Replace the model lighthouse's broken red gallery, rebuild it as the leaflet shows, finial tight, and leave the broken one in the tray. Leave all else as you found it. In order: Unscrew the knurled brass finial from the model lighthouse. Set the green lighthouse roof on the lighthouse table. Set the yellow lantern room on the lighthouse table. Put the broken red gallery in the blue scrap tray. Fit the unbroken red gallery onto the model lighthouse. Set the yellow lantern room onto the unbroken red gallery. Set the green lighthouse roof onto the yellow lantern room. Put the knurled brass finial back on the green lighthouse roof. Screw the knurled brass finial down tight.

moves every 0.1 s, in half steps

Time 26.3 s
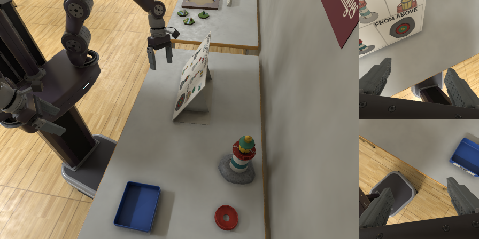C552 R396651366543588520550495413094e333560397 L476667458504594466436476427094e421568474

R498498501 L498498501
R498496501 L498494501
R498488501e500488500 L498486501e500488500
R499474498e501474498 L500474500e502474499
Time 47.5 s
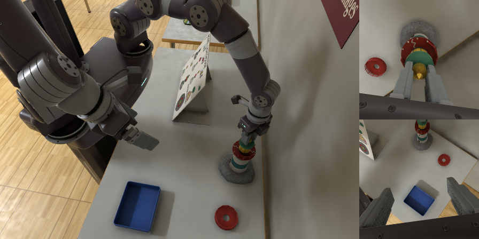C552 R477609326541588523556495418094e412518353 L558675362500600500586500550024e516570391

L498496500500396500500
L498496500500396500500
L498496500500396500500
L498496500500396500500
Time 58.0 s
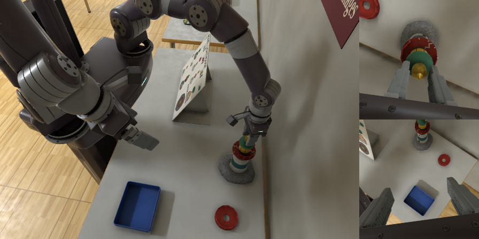C552 R477609326541588523556495418094e412518353 L558675362500600500490500600034e516570391

L498498500500604500500
L496498501500604500500
L498498502500606500500
L498498502500606500500
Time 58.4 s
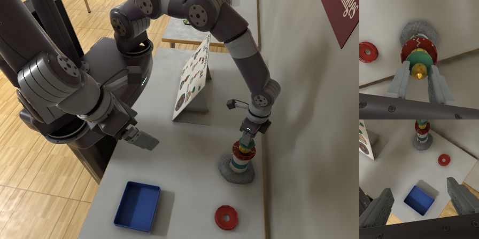C552 R477609326541588523556495418094e412518353 L558675362500600500565500576034e515569391

L498498500500604500500
L498498500500604500500
L498498502500604500500
L498498502500604500500
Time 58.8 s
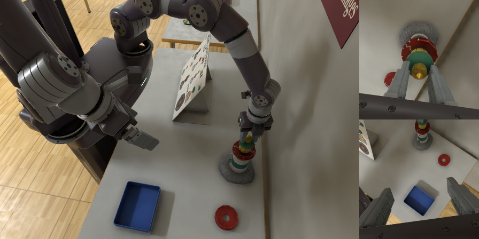C552 R477609326541588523556495418094e412518353 L558675362500600500600500506034e515569391

L498498502500604500500
L500498500500604500500
L500498500500606500500
L498498500500606500500
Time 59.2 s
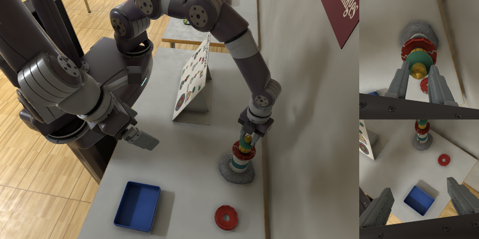C552 R477609326541588523556495418094e412518353 L558675362500600500567500425034e516570391

L498498502500606500500
L498498502500580500500
L498498502500538498500
hold
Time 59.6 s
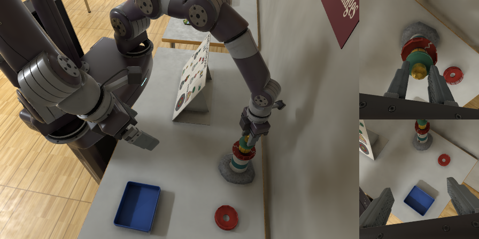C552 R477609326541588523556495418094e412518353 L558675362500600500526500403034e515569391

hold
L498498500498500500484
hold
hold
hold
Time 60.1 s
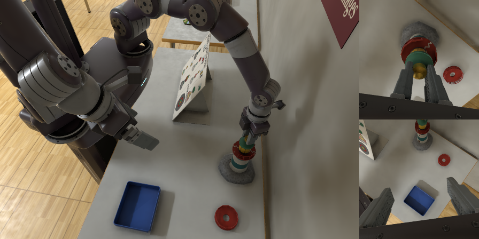C552 R477609326541588523556495418094e412518353 L558675362500600499525499403024e515569391

L498498500500476500494
L498498502500432500500
L498498502500404500500
L498498502500396500500
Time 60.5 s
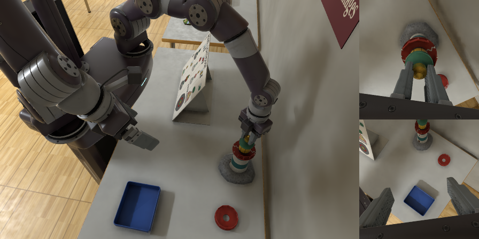C552 R477609326541588523556495418094e412518353 L558675362500600499564500423023e515569391

L498498500500396500500
L498498500500396500500
L498498502500396500500
L498498502500394500500
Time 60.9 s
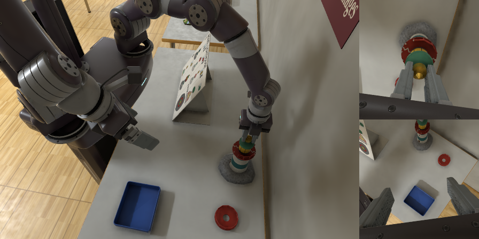C552 R477609326541588523556495418094e412518353 L558675362500600500600500492023e515569391

L498498502500394500500
L498498502500396500500
L498498502500396500500
L498498500500396500500
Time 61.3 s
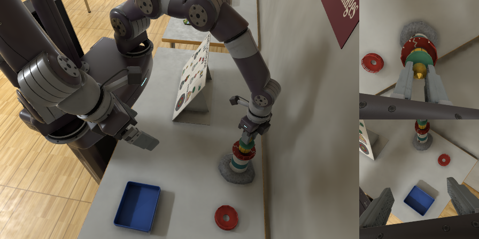C552 R477609326541588523556495418094e412518353 L558675362500600500581500559023e515569391

L498498500500396500500
L498498500500396500500
L498498500500394500500
L498498500500394500500
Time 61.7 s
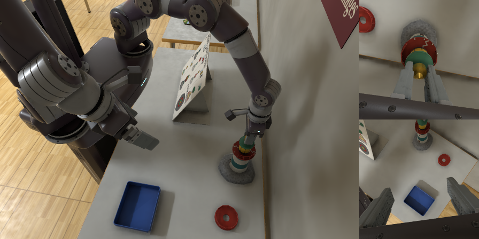C552 R477609326541588523556495418094e412518353 L558675362500600500504500600023e515570391

L498498500500396498500
L498498500500396498500
L498498500500394500500
L498498500500394500500
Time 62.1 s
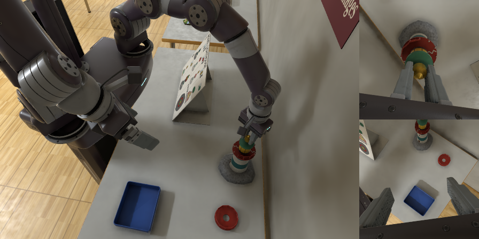C552 R477609326541588523556495418094e412518353 L558675362500600500431500572023e515569391

L498498500500394500500
L498498500500396500500
L498498500500396498500
L498498500500396498500
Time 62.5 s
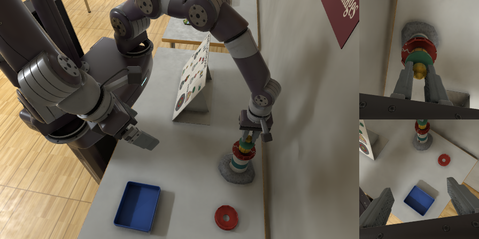C552 R477609326541588523556495418094e412518353 L558674362500600500400500500023e515569391

L498498500500396500500
Re500498500 L498498500500394500500e503494497
L498498500500418498500
L498498500500462498500
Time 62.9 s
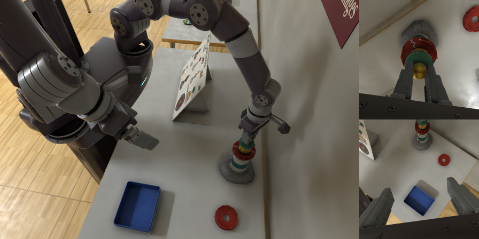C552 R477609326541588523556495418094e412518352 L558674362500600500422500437023e516569390

hold
L498498500500500500500
hold
hold
L498498500500500500511
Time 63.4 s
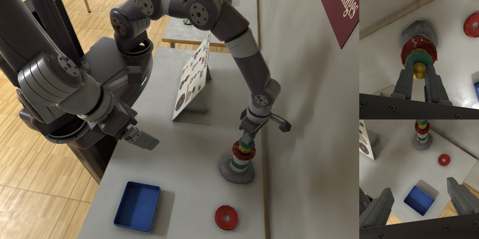C552 R477609326541588523556495418094e412518352 L558674362500600500428500431023e516569390

hold
L498500500
hold
L498498502500524500500
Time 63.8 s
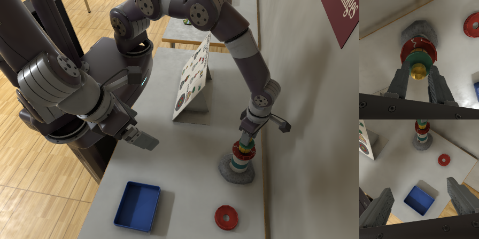C552 R477609326541588523556495418094e412518352 L558675362500600500428500431034e516569390

L498498502500566500500
L498498502500596500500
L498498502500604500500
L498498500500604500500
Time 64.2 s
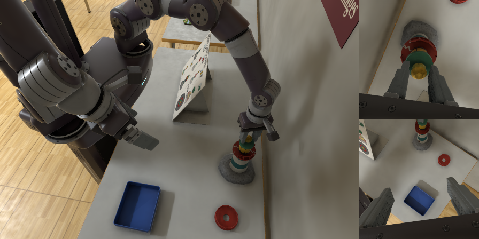C552 R477609326541588523556495418094e412518352 L558675362500600500401500486034e516569390

L498498500500606500500
L500498502500606500500
L498498502500604500500
L498498502500604500500
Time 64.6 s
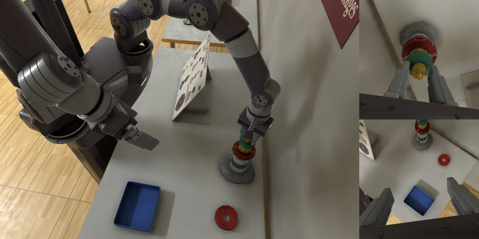C552 R477609326541588523556495418094e412518352 L558675362501600500428501570034e516569390

L498498500500606500500
L498500500500604502500
L498500502500604502500
L498498502500606500500
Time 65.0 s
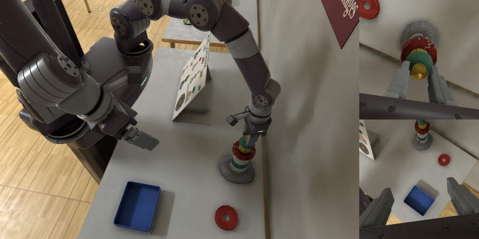C552 R477609326541588523556495418094e412518352 L558675362500600500490500600034e516569390

L498498502500606500500
L498498500500604500500
L498498500500604500500
L498498502500604500500
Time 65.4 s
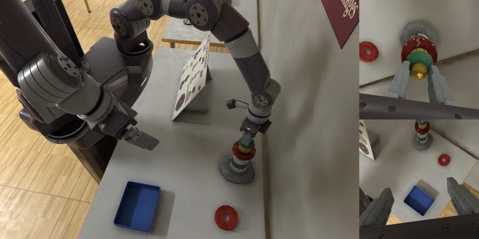C552 R477609326541588523556495418094e412518352 L558675362500600500572500569034e516569390

L498498502500606500500
L498498500500604500500
L498498500500604500500
L498498502500606500500
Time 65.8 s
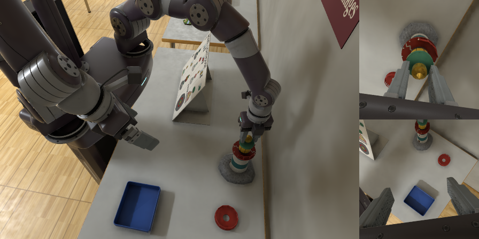C552 R477609326541588523556495418094e412518352 L558675362500600500600500496034e516569390

L498498502500606500500
L498498502500604500500
L498498500500604498500
L498498500500604498500
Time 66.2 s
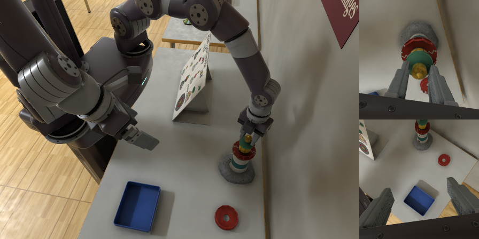C552 R477609326541588523556495418094e412518352 L558675362500600500567499425034e516569390

L498498502500606500500
L498498502500582500500
L500498500500538500500
hold
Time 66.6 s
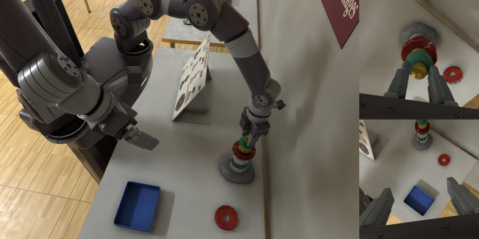C552 R477609326541588523556495418094e412518352 L558674362500600500525500403034e516569390

L498500502
L498500502500500500481
hold
hold
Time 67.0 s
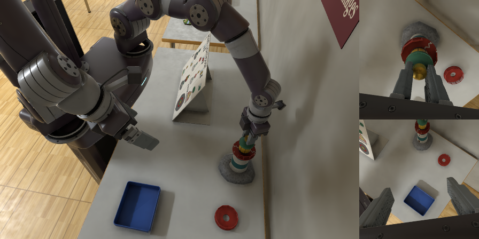C552 R477609326541588523556495418094e412518352 L558675362500600500525500403024e516569390

hold
L498498500500474500500
L498496500500432500500
L498496500500404498500
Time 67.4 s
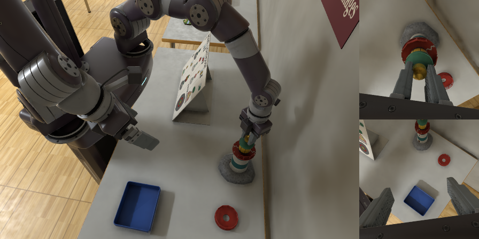C552 R477609326541588523556495418094e412518352 L558675362500600500556500417024e516569390

L498496500500396498500
L498496500500396500500
L498496500498396500500
L498496500498396500500
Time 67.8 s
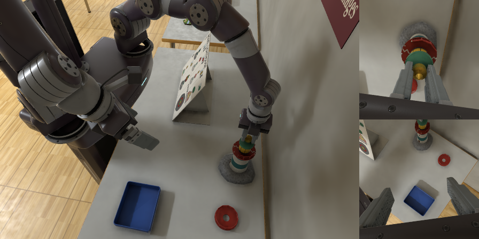C552 R477609326541588523556495418094e412518353 L558675362500600500598500482024e516569391

L498496500500394500500
L498496500500394500500
L498496500500396500500
L498496500500396500500
